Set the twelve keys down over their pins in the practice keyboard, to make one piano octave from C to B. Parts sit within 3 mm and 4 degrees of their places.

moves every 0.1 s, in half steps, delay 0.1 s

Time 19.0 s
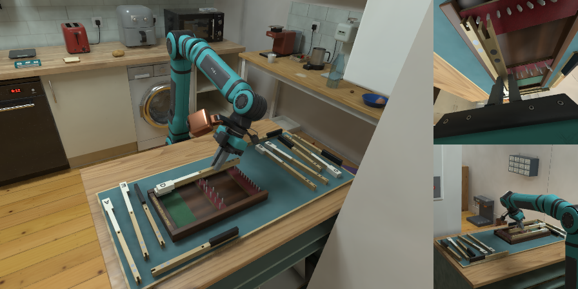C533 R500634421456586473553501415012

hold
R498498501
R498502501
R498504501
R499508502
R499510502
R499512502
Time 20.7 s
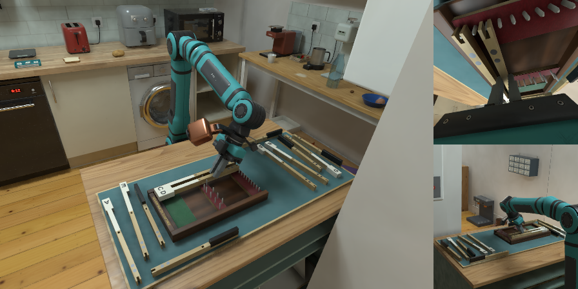C533 R500641421456586473553501415012

hold
hold
R498498501500500500510
R498498501500500500508
hold
hold
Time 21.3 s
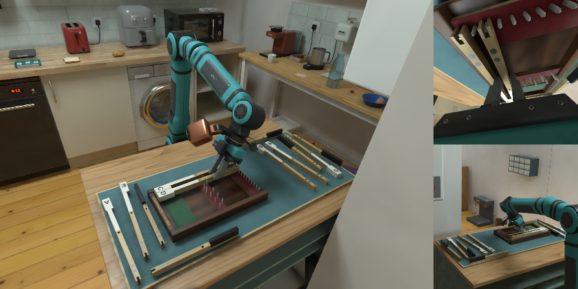C533 R500641421456586473553501415020

R499486502
R499466502
R493450496498494499500
R479446483498484501500
R456456463498468501500
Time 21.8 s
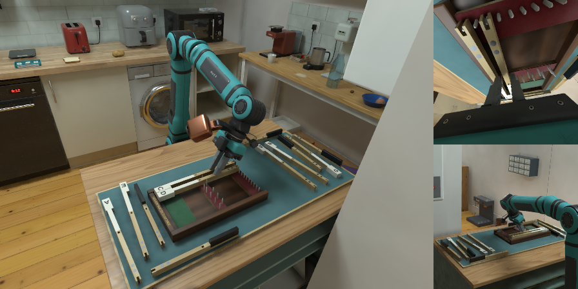C533 R499635420457585471555500417020

R431470441499450502500
R411484422498434501500
R399492410496422501500
R394494408494418502500
R394494408494418502500
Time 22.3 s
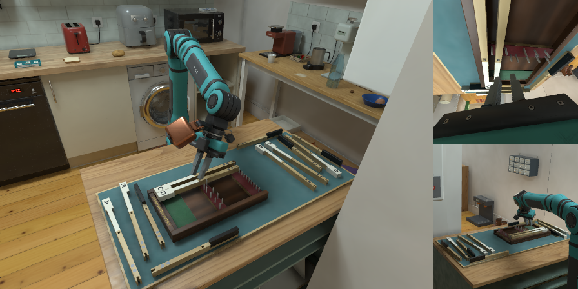C533 R482632404473585455586500449020

R397496411492420502500
R402496414494424500500
R406498419494426500500
R409498422494428500500
R410500426494430500500
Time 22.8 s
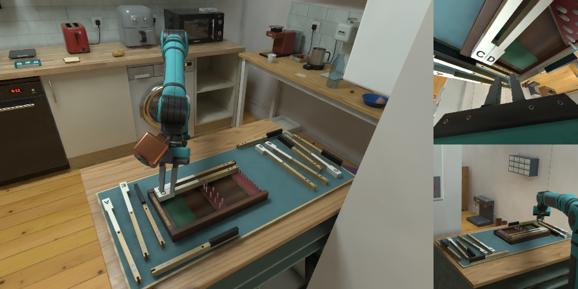C533 R463632386501584446600500502020

R416508431494434500500
R424516437496438499500
R438528449496448499500
R456536463498462499500
R473534479498478499500
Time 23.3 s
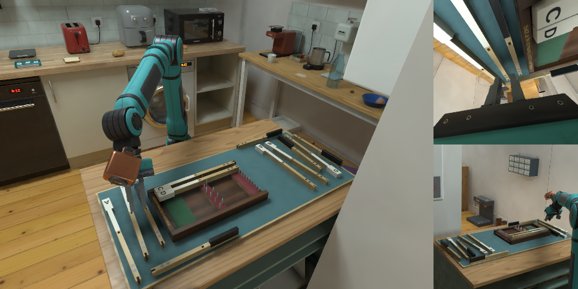C533 R448636373524583449590500543020

R487528491
R496520499
R499510502500498500500
hold
hold
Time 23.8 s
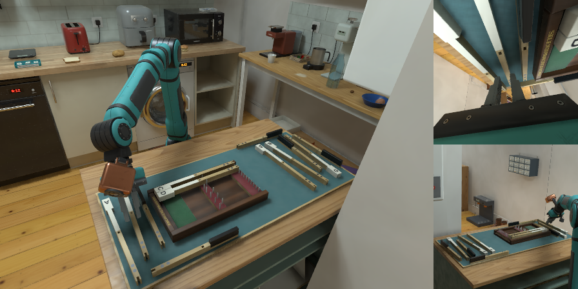C533 R446641371527582450588500547020

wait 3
R503496503
hold
hold
R502496501
hold
hold
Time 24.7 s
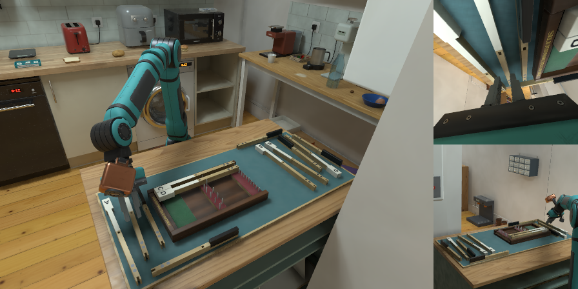C533 R446641371527582450588500547020

hold
R501510504498500501504
R503522503
R503532503
R502532501
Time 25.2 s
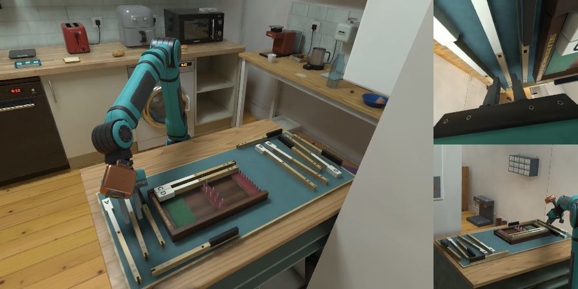C533 R446644371527582449588500547024

R503526503
R503518503
hold
hold
R501498502
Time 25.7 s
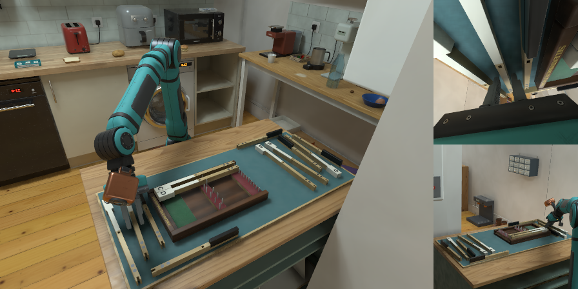C533 R447648372527582449588500547024

hold
hold
R501498502500500500476
hold
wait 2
R501484504
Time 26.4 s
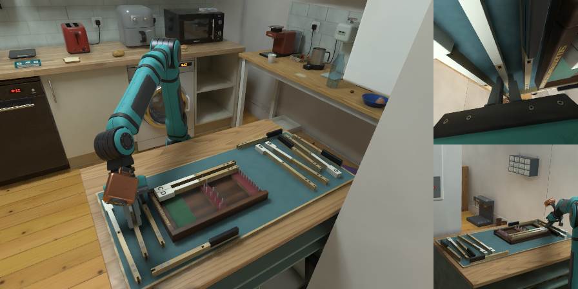C533 R446648371527582449588500547012

R501460504
R505432505500498500500
R511412509500492500500
R529414521500480500500
R552428537500460500500
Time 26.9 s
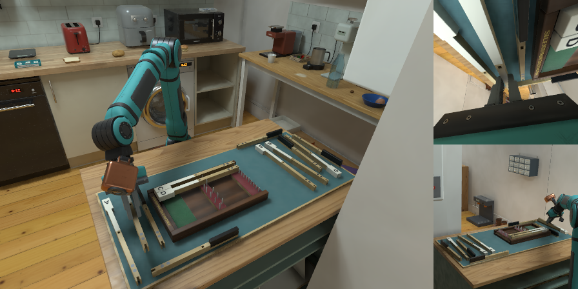C533 R448636373529582451586500551012

R580452554500440500500
R603474570500420500500
R619488582499408498500
R626494591501402498500
R625496593501400498500
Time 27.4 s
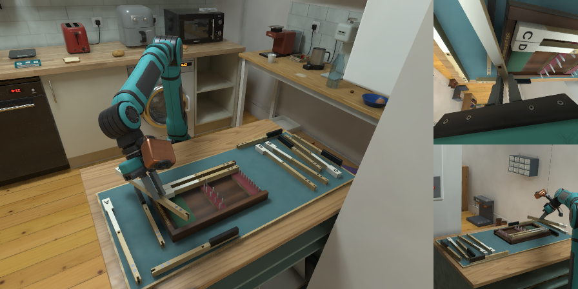C533 R468630386549582472548501588012

R623498596503400497500
R621498594503400497500
R616498594504402499500
R606498586502410499500
R592502575502420499500
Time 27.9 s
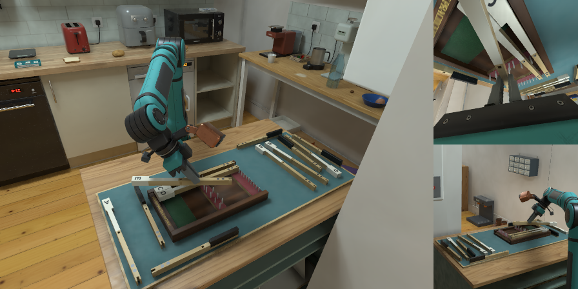C533 R492630405556582511480501598012

R574508562502434499500
R557512548502450499500
R537514533502466499500
R520512519
R509508508
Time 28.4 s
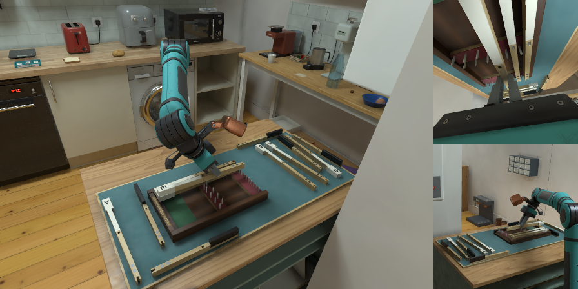C533 R503633415549582530448500585012

R503504503
R501500502
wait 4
R499498502
hold
hold
R501500502
R502502499
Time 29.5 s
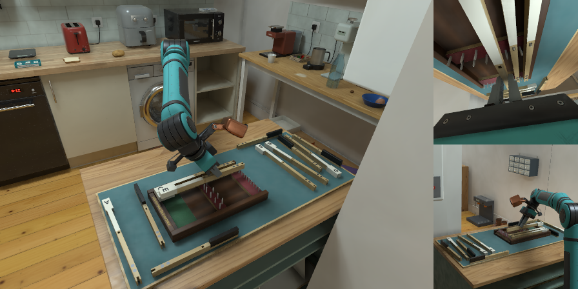C533 R503633415549582530447500585012

R502506499
R501510502
R501512502
R501512502
R501512502
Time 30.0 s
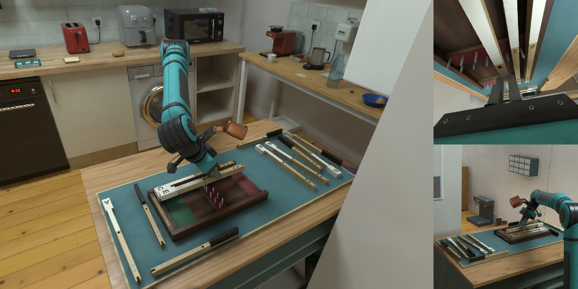C533 R503636415549582530447500585012

R501512502
R501512502
R501512502
R501512502
R499512502
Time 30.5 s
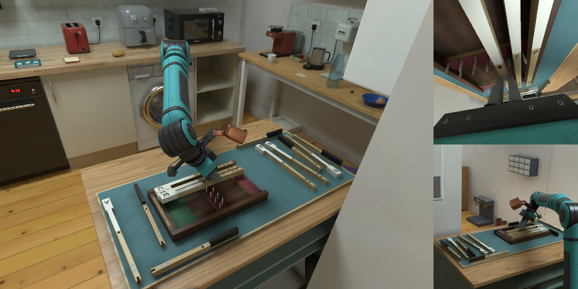C533 R503639414549582530447500585012

R499512502
hold
hold
hold
R501498504
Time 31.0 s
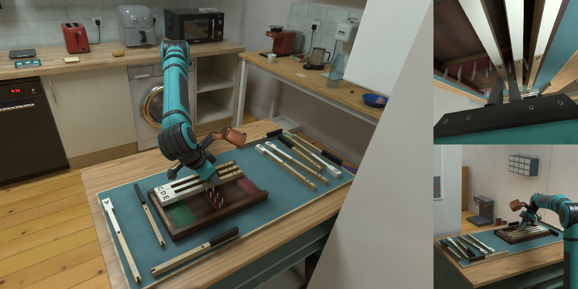C533 R503641415549582530447500585012

hold
hold
R501498502500500500510
R501498502500500500508
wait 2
R501486502
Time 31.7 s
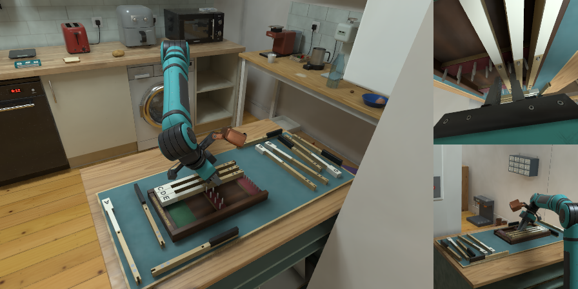C533 R503641415549582530447500585020

R501466502
R510448505500506500500
R531446512500516500500
R558454521500534500500
R590470530500552500500
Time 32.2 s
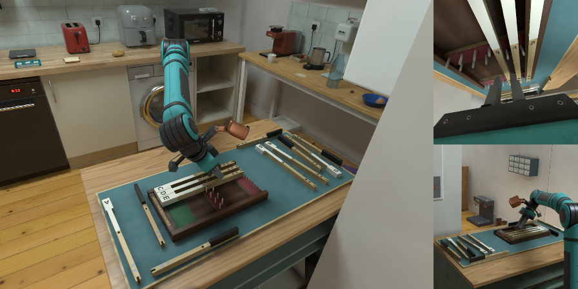C533 R507633416551582527454500589020

R613482538498568501500
R629492544498578501500
R636494546498584501500
R638496548498586501500
R635496549498586501500
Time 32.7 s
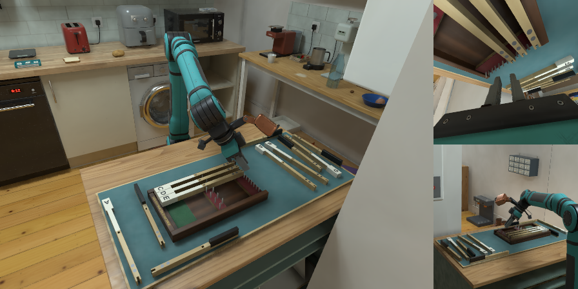C533 R532632424556583497506499600020

R630496548498584501500
R623496546498582499500
R617498544498578499500
R610500541498572499500
R603508539498566501500
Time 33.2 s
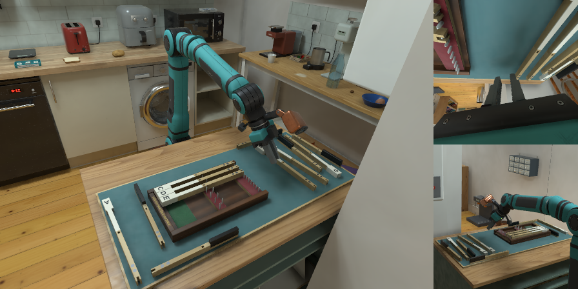C533 R558632433544584468560500580020

R594518538498560501500
R575530530498550501500
R552536522499536498500
R529534515499522498500
R512528507
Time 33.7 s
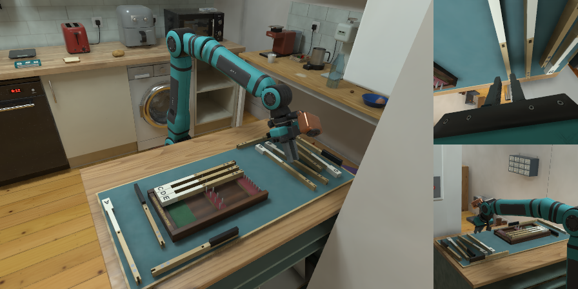C533 R572638439531584455583500556020

R503518503500504500500
R499508502
hold
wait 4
R496496499
hold
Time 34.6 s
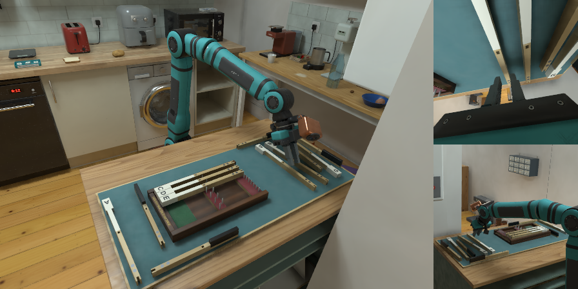C533 R573640440530584454584500554020

hold
hold
R499514502500500500504
R499530502
R499538502
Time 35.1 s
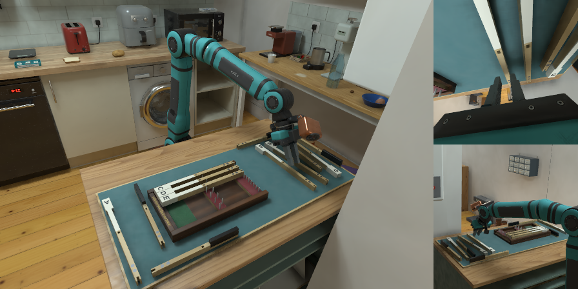C533 R573641439530584454584500554024

R498530501
hold
R496506501
hold
hold
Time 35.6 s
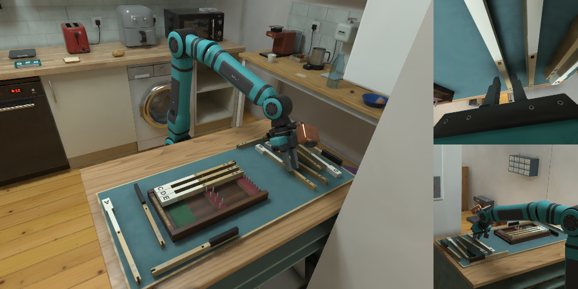C533 R573647439530584454584500554024

hold
R498496501500500500476
hold
hold
hold
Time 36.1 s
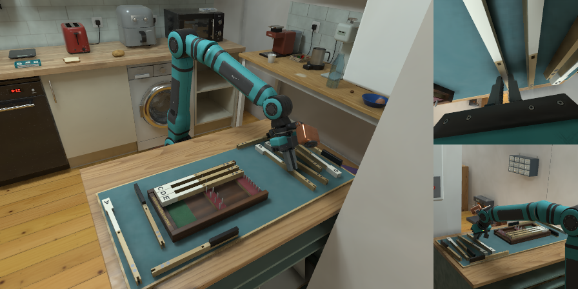C533 R573647439529584454584500554012

R499494502
R499474502
R496450501
R492426500500496500500
R484414496499492498500
R468422488499480498500
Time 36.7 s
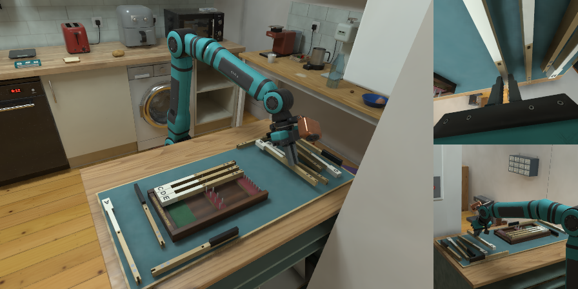C533 R572637439530584455583500556012

R448438478499466498500
R424462468500450500500
R408476462500438500500
R394488458500430500500
R387494455500426500500
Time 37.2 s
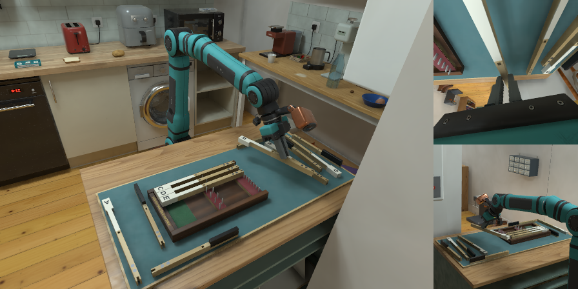C533 R558629433544584468559500581012

R382496453500422500500
R378496452500420500500
R374498453500418500500
R370500452500416500500
R370500454500418500500
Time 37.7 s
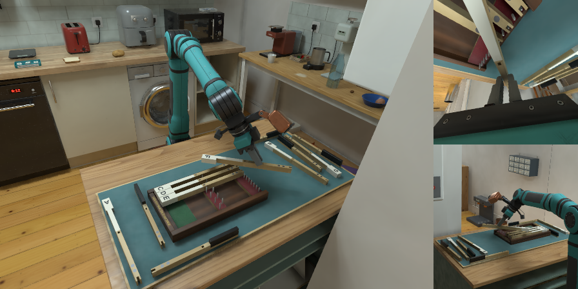C533 R533629422555584496505501600012

R375500455502420501500
R385502460502428501500
R398504465502436501500
R419510473501450502500
R440514480501462504500
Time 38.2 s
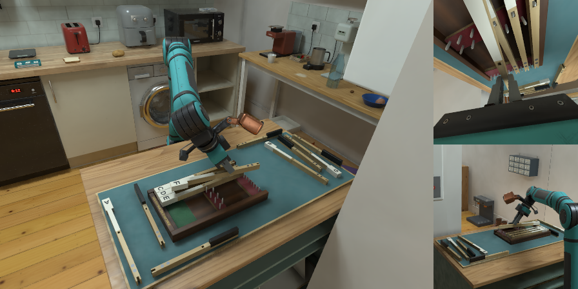C533 R510630413551583523457501590012

R464516490501476504500
R480514495
R494508500
hold
hold
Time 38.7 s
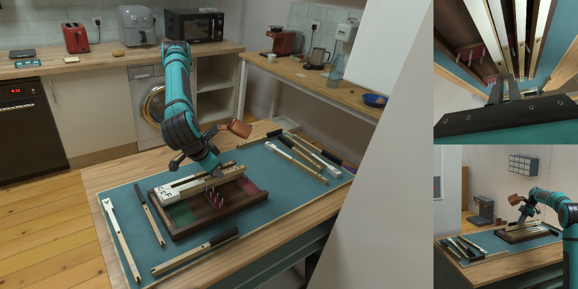C533 R505632412547584529447500585012

hold
hold
hold
hold
R503498503
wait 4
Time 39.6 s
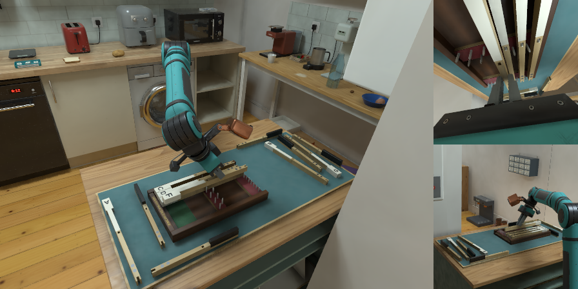C533 R505633412546584529447500585012

R501500502
R501502504
R501506504500498500500
R501508504
R501510502
R501512502
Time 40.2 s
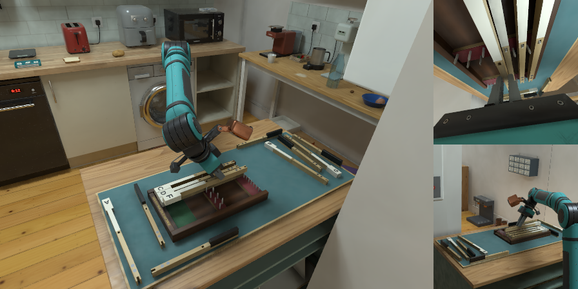C533 R505634412546584529447500585012

R501512502
R501514502
R501512502
R501512502
hold
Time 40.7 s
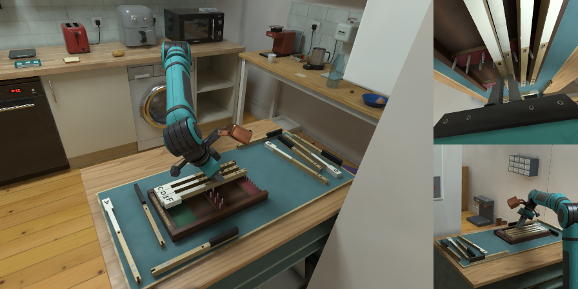C533 R505637412546584529447500585012

hold
hold
R501498502
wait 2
R501498502500500500510
R501498502500500500508
hold
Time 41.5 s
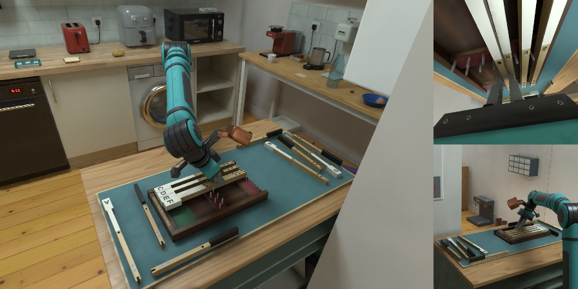C533 R505638412546584529447500585020

hold
R504486505498502501500
R509468510498506501500
R527458521500514500500
R551460540500526500500
R579472558500540500500
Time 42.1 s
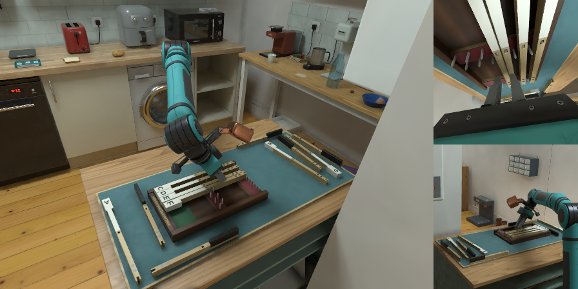C533 R508634413547584527451500587020

R603484577498552501500
R615492588498560501500
R622496592498564501500
R622496592499564498500
R622498592499564498500
